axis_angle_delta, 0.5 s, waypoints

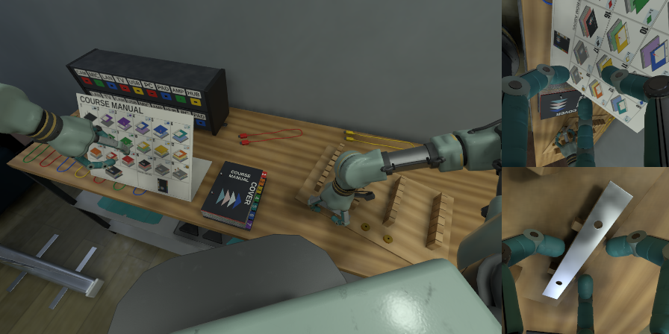R 340 -337 12, 0 0 -100, -67 74 0, 47, tips 0 -32 133, 27 16 133, -27 16 132. L 546 254 235, 30 -34 -89, 94 25 23, 40, tips 0 28 147, 24 -14 146, -24 -14 146. Base. Head -13 52. Camera 99 -17 653, 60 -14 -79, -23 -97 0

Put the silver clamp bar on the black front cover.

right position: 0.0 0.0 0.0; gripper: 3.2; thumb: 0.0 0.9 0.0; index: -0.8 -0.5 0.0; middle: 0.6 -0.4 0.0
left position: 0.0 0.0 0.0; gripper: 4.0; index: 0.0 0.0 0.1; middle: 0.0 0.0 0.1
base: 0.0 0.0 0.0
